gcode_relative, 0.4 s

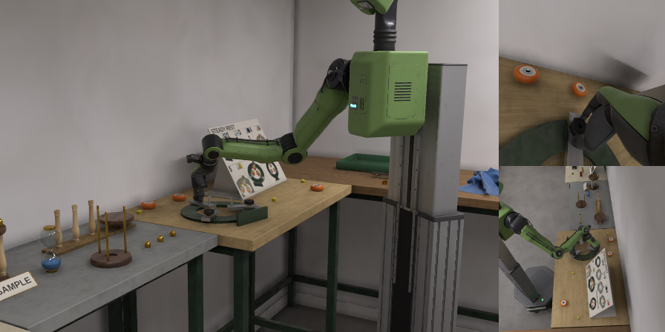R 459 -514 39, 0 0 -100, 5 -100 0, 17, tips 15 23 125, 15 66 125, 7 45 69, -10 42 62. Base. Camera 1032 1471 537, -35 -92 -18, -93 36 1

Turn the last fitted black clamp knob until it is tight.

G91 G1 X0.0 Y0.0 Z0.0 A0.0 B0.0 C0.0 S23.2
M100 (thumb) -8.7 -21.6 4.5
M100 (index) 1.0 20.1 4.5
